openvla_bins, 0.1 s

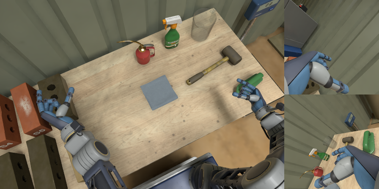R 363 -28 782, -86 -47 20, 47 -59 66, 55, tips 13 -7 104, 13 85 105, 5 37 63, -9 34 56. L -250 -7 589, -7 -93 36, 100 -9 -3, 55, tips 13 7 104, 13 -85 105, 5 -36 63, -9 -33 56. Camera 1908, -6 -36 -93

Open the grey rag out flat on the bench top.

123 125 132 129 130 120 110 128 130 128 128 125 129 128 128 128 128 128 128 136 122 136 125 127 135 111 128 125 129 128 131 129 128 128 128 128 128 128
